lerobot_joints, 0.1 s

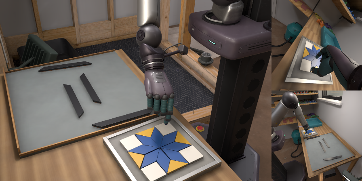R joints 18 53 42 115 73 11 -147, 434 254 81, 7 14 -99, 17 97 15, 21, tips 15 21 124, 16 72 125, 6 43 74, -10 40 66, -21 39 60. Torso joints 692. Base. Camera 794 858 650, -34 -75 -57, -91 41 0
{"j1.pos": 17.8, "j2.pos": 53.3, "j3.pos": 42.4, "j4.pos": 115.0, "j5.pos": 73.1, "j6.pos": 10.7, "j7.pos": -146.6, "grip.pos": 22, "thumb_x.pos": 14.6, "thumb_y.pos": 21.3, "thumb_z.pos": 124.1, "index_x.pos": 15.6, "index_y.pos": 72.3, "index_z.pos": 125.3, "middle_x.pos": 6.4, "middle_y.pos": 43.1, "middle_z.pos": 73.6, "ring_x.pos": -10.1, "ring_y.pos": 40.5, "ring_z.pos": 66.0, "little_x.pos": -21.1, "little_y.pos": 39.0, "little_z.pos": 59.6, "t1.pos": 691.8, "forward.pos": 0.0, "left.pos": 0.0, "turn_left.pos": 0.0}

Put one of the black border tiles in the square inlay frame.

{"j1.pos": 18.9, "j2.pos": 52.0, "j3.pos": 39.8, "j4.pos": 115.4, "j5.pos": 70.8, "j6.pos": 15.2, "j7.pos": -146.0, "grip.pos": 22, "thumb_x.pos": 14.9, "thumb_y.pos": 21.8, "thumb_z.pos": 124.1, "index_x.pos": 15.6, "index_y.pos": 72.2, "index_z.pos": 125.3, "middle_x.pos": 6.4, "middle_y.pos": 43.2, "middle_z.pos": 73.2, "ring_x.pos": -10.2, "ring_y.pos": 40.5, "ring_z.pos": 66.1, "little_x.pos": -20.7, "little_y.pos": 39.0, "little_z.pos": 59.6, "t1.pos": 691.1, "forward.pos": 0.1, "left.pos": 0.0, "turn_left.pos": 0.0}
